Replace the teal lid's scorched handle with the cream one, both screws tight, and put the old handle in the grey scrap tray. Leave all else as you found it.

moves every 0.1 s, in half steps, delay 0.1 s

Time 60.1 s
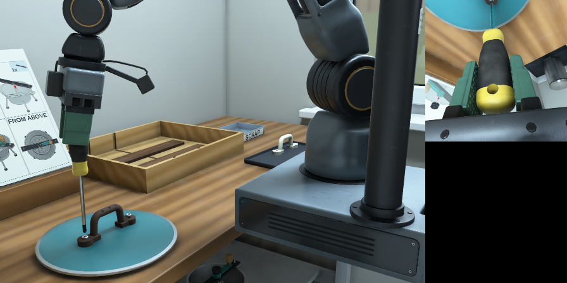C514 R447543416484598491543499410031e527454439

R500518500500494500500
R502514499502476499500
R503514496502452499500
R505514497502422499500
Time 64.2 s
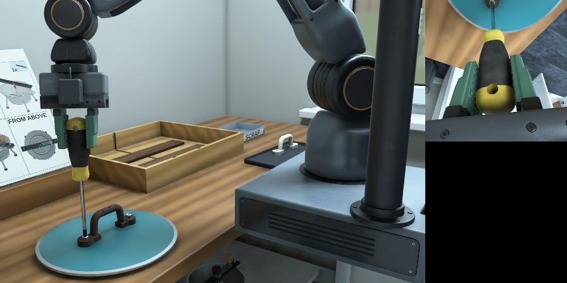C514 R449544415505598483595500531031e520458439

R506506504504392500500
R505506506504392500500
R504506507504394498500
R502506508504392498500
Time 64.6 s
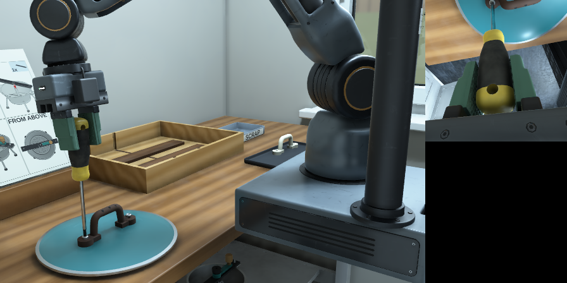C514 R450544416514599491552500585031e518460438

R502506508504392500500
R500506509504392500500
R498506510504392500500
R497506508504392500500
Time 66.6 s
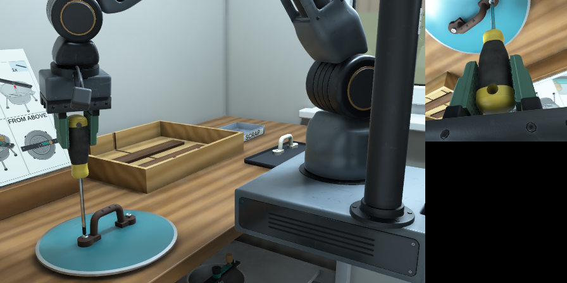C514 R448543418492599514411499455031e524457435

R505498502498596501500
R507500501497602499500
R507502501497604499500
R504500500498606501500
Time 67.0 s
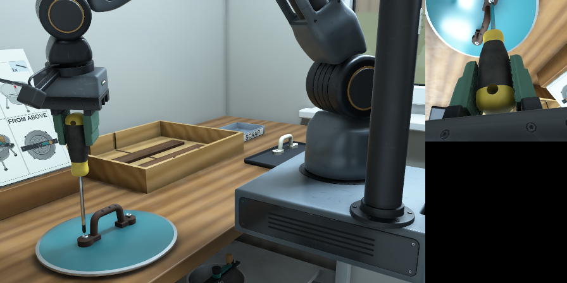C514 R449543419504599516403500525031e520459435

R505500497498606501500
R505500497497606499500
R504500495497606499500
R504500494498606501500
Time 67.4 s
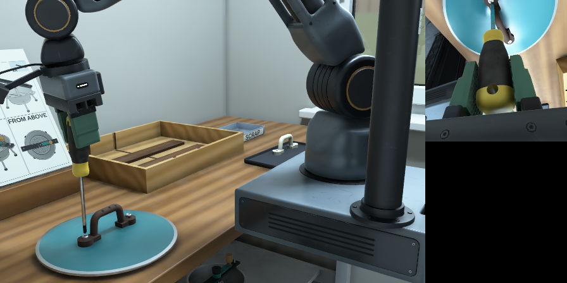C514 R450543418513599510442500582031e518460435

R504500494500604500500
R502500495497606499500
R500500496497606499500
R497498495498604501500
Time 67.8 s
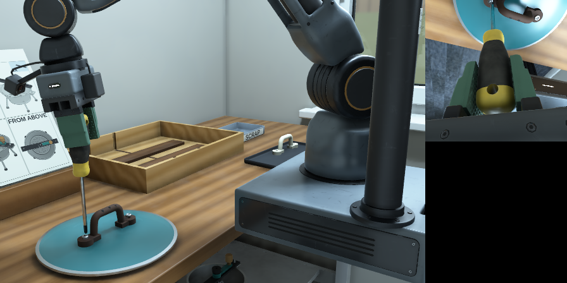C514 R450543417516599495529500596031e518460438

R497498495498606501500
R495498496498606501500
R494498496498606501500
R494498496498606501500
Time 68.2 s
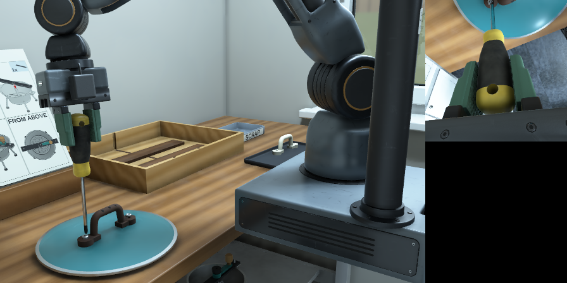C514 R450543416509599486584500554031e520458439

R496500500497606499500
R496498500497606499500
R494498501500606500500
R494498501500606500500
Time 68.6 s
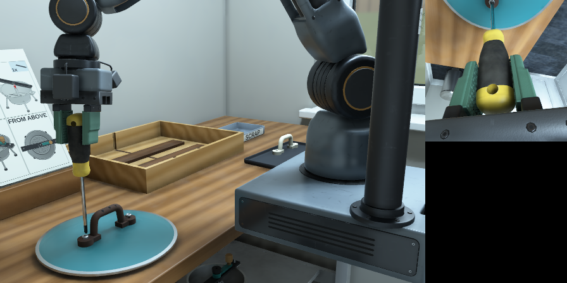C514 R448543415495599484594499466031e525455440

R495500503498602501500
R497500504498582501500
R499500503498560501500
R498504501500532500500
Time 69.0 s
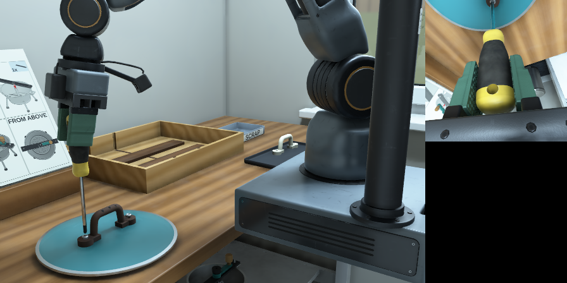C514 R447543416486599490556500417031e527454439

R500508500
R500510500500502500500
R500510500500498500500
R500506500501478497500
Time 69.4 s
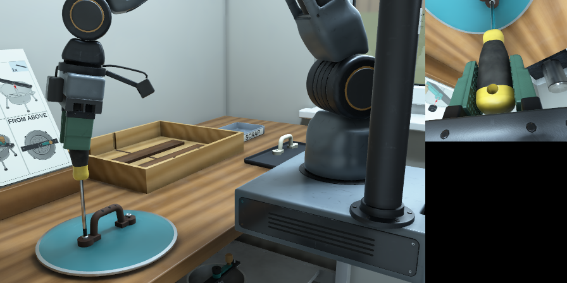C514 R447544416484598492544500410031e527454439

R502506499501454497500
R504506500502426499500
R508506498502402499500
R508506498504394498500
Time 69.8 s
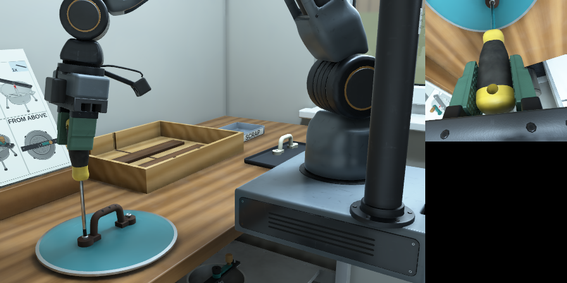C514 R448544415489598486577500436031e525455440

R507506501504394498500
R508506503504392498500
R508506503504392498500
R508506503504392498500
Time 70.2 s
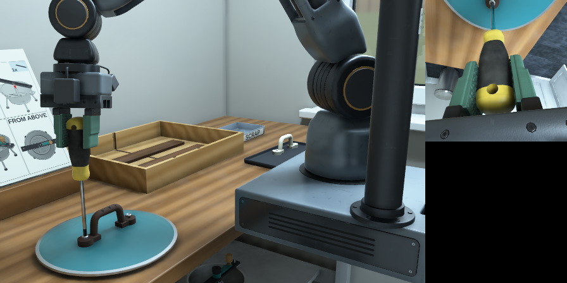C514 R449544415500598483600500501031e523457440

R507506505504394498500
R507506505504392498500
R505506506504390498500
R504506507504392498500
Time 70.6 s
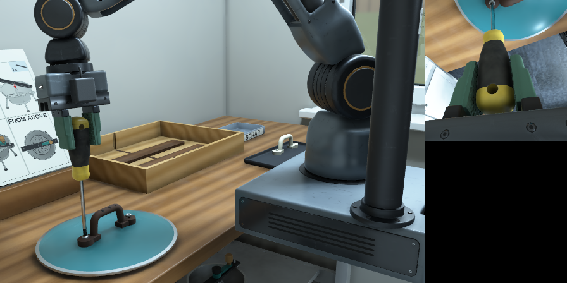C514 R450544416512599488568501573031e519459438

R503506510504392498500
R502506508504392500500
R500506509504392500500
R497506508506394499500
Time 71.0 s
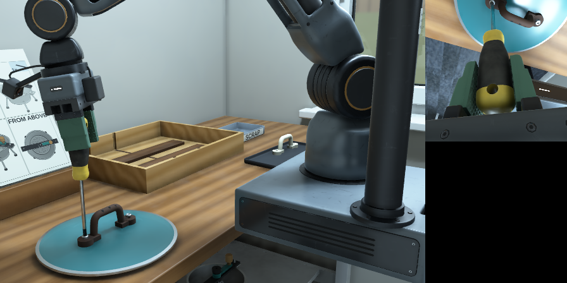C514 R450544417516599500494501600031e517460436

R497506508504394500500
R496506506504394500500
R494506505504392500500
R493506504504392500500
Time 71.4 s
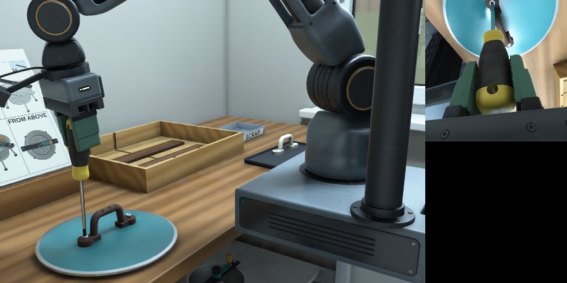C514 R450544418510599512424500565031e519460435

R493506504504392500500
R494506501504392500500
R494506501504396500500
R496506500503414501500
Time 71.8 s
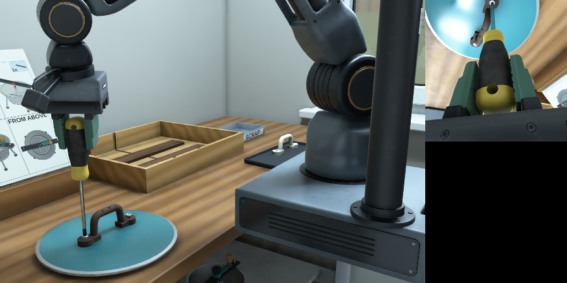C514 R448544418498599516401500490031e522458435

R496506500503438501500
R498506501503466501500
R498506501
hold
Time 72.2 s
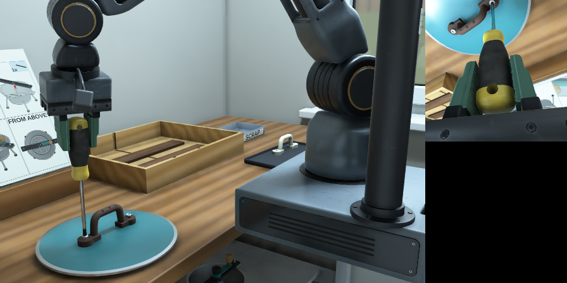C514 R448544418490599513417499445031e524456435

hold
R499498503
R501492502500504500500
R501490502500522500500
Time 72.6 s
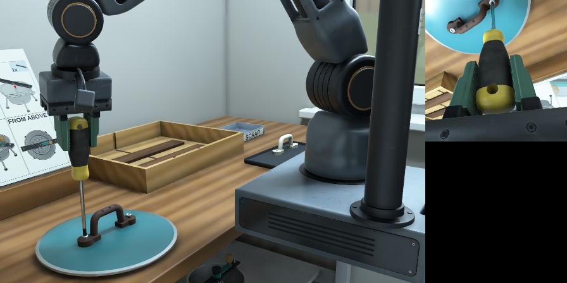C514 R447544418491599513417499445031e524456435

R503492501500546500500
R504496503498572501500
R506498504498594501500
R507500501497604499500
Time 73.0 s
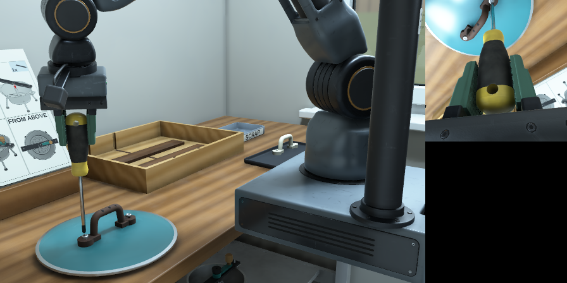C514 R448542419497599516401499485031e523457435

R506500499497604499500
R506500499497606499500
R506500499498606501500
R505500497500606500500
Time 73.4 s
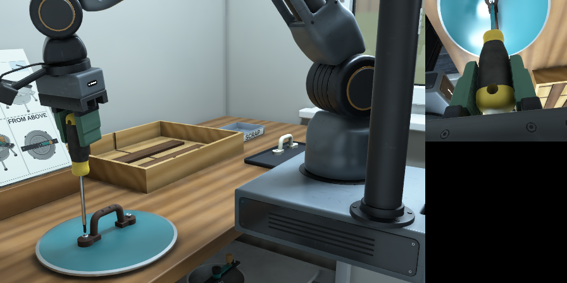C514 R450542418509599513421500561031e520459435

R504500495497606499500
R502500495498604501500
R502500495498604501500
R502500495498606501500
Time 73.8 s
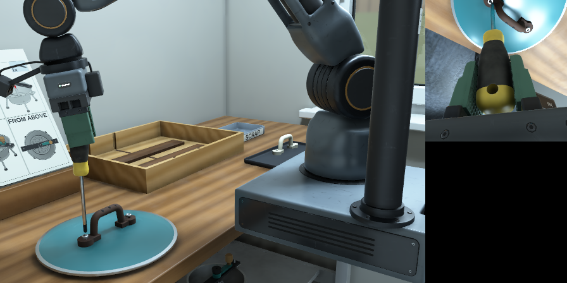C514 R450542417516599502489499599031e518460436

R500500496497606499500
R499498494497606499500
R497498495498604501500
R495500496498606501500
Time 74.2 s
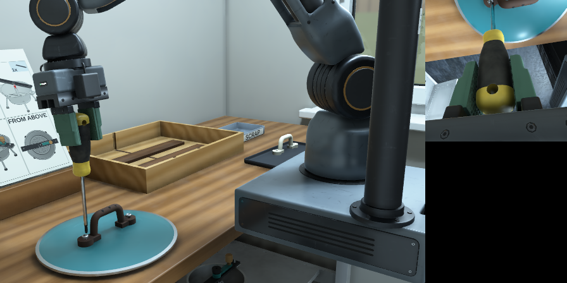C514 R450542416512599488572500570031e520458439

R495500496498606501500
R494498496498606501500
R495498498498604501500
R494498501497604499500
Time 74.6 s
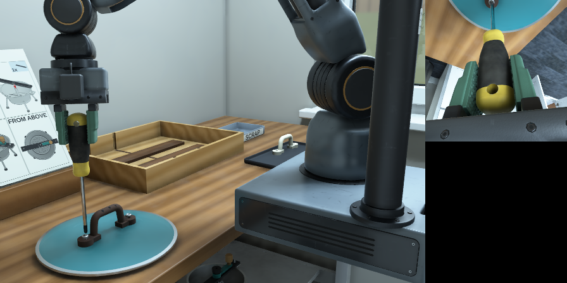C514 R449542415501599484600500506031e523457439

R494498501497604499500
R494498501500604500500
R496500502500602500500
R497500504498584501500
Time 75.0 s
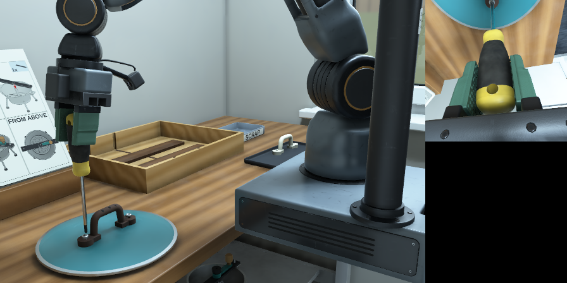C514 R448542415489599488574500433031e526455439

R497500504498560501500
R499504503500532500500
R500510500
R500510500
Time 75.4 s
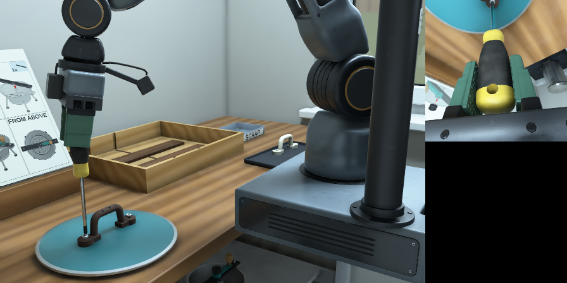C514 R447543416485599493544500410031e527454439

R500508500500496500500
R502506499499478498500
R502506499501454497500
R504506498502426499500
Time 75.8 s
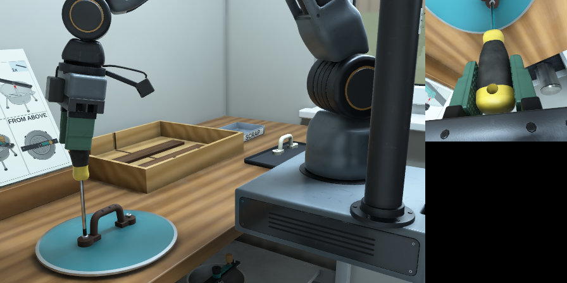C514 R447544416487599490558500419031e526455439

R506506499502404499500
R508506498504396498500
R508506498504394498500
R507506501504392498500
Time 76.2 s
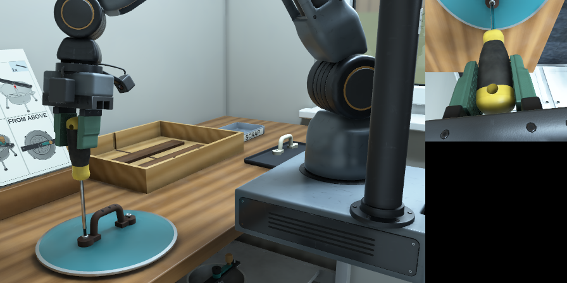C514 R448544415496599484598500481031e524456440

R508506503504392498500
R507506505504392498500
R507506505504392498500
R505506506504392498500
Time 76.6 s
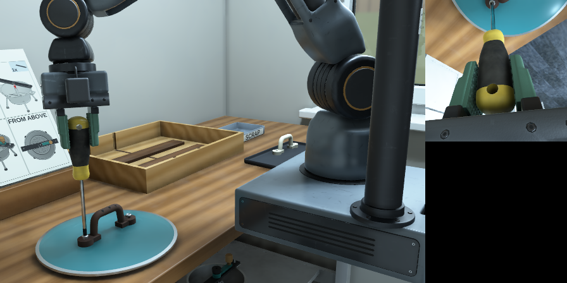C514 R450544415509599486582501558031e520458439

R505506506504392498500
R504506507504392498500
R504506507504392498500
R502506508504392500500
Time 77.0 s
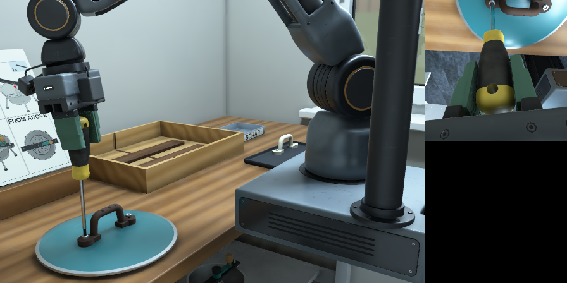C514 R450544417515599497514501599031e518460437

R500506509504392500500
R497506508504392498500
R496506506504392498500
R496506506504394500500
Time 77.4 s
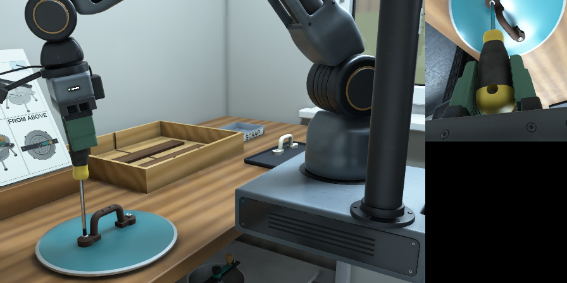C514 R450544418512599509438500578031e518460435

R496506505504394500500
R493506504504392500500
R493506504504392500500
R494506501503392501500
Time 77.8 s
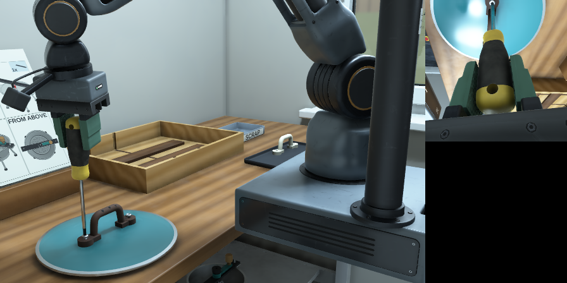C514 R449544418501599516400499510031e521458435

R494506501503396501500
R495506498503416501500
R495506498502438499500
R497506499502466499500
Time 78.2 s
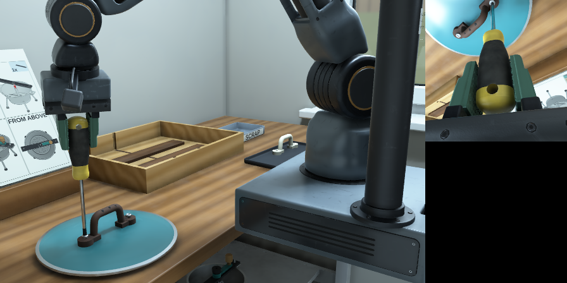C514 R448544418492599514412499453031e524457435

hold
hold
hold
R501498502
R501492502500502500500
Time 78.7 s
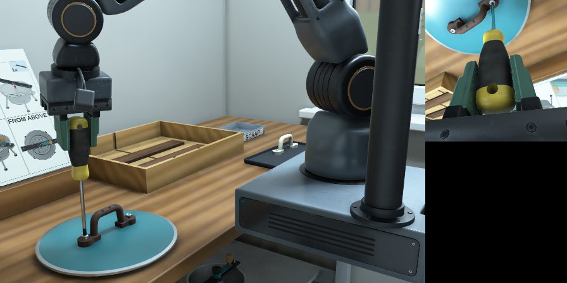C514 R448544418491599513417499445031e524456435

R501490502500522500500
R502492504500546500500
R504496503498574501500
R505498502498594501500
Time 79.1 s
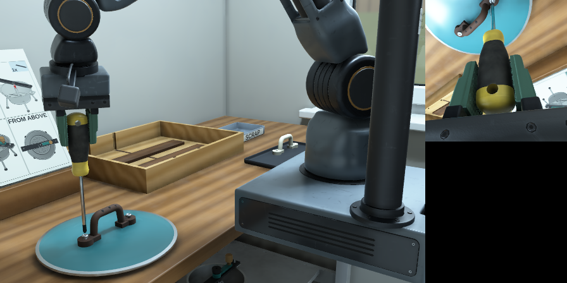C514 R448542419495599515403499476031e523457435

R507500501497602499500
R506500499497606499500
R506500499497606499500
R505500497498606501500
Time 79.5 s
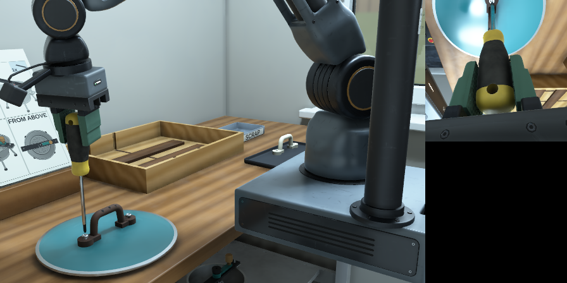C514 R449542418508599513415500553031e520459435

R505500497500604500500
R504500495497606499500
R503500496498606501500
R503500496498606501500
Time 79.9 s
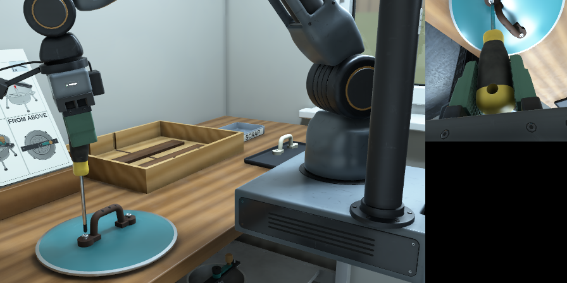C514 R450542418515599505470500595031e518460436

R502500495498604501500
R499498494497604499500
R499498494497606499500
R497500495498606501500
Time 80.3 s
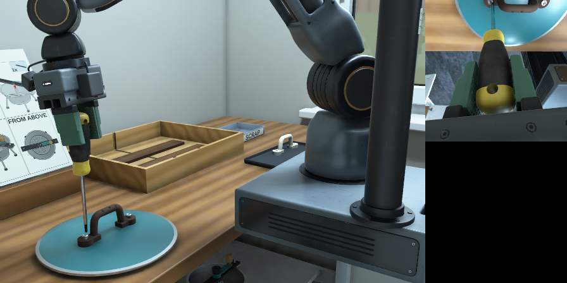C514 R450542416514599492548500588031e519459438

R495500496498604501500
R494498496498606501500
R494498496498606501500
R495500498498604501500
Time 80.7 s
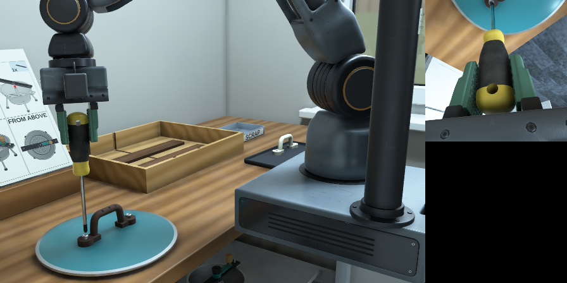C514 R449542415503599484599500516031e523457440

R496500500497606499500
R494498501497606499500
R494498501500606500500
R495500503500602500500
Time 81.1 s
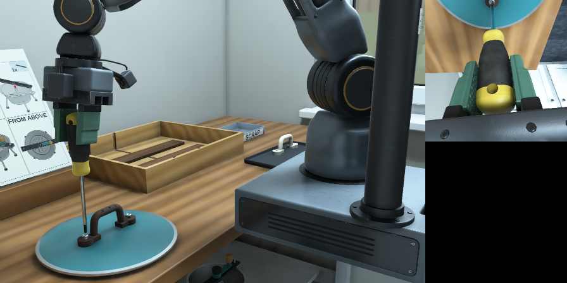C514 R448542415492599486586500448031e525455440

R497498504498584501500
R499498503498560501500
R499504503500532500500
R498510501
